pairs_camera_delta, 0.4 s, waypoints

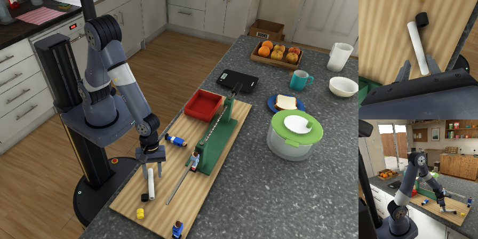R -105 219 1022, 3 90 44, -99 8 -9, 44. Base. Camera 899, 1 -73 -69

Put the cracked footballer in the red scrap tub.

position x=+34 y=-90 z=-37 rotation rx=-3.3 ry=+8.0 rz=+8.6 | base forward=+0 left=+0 turn_left=+0.0
